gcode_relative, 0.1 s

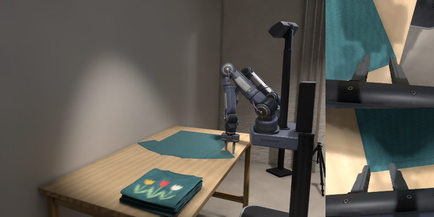R 386 -241 37, 0 0 -100, 100 -6 -1, 36. L 265 268 38, 0 0 -100, -100 -6 0, 36. Base. Camera -162 2023 604, 46 -87 -16, -88 -47 0

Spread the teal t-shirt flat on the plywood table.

T1 G91 G1 X1.1 Y-0.1 Z-2.0 A0.1 B0.2 C0.7 S36.0
T2 G91 G1 X-0.3 Y0.4 Z-1.6 A-0.1 B0.2 C-0.6 S36.0
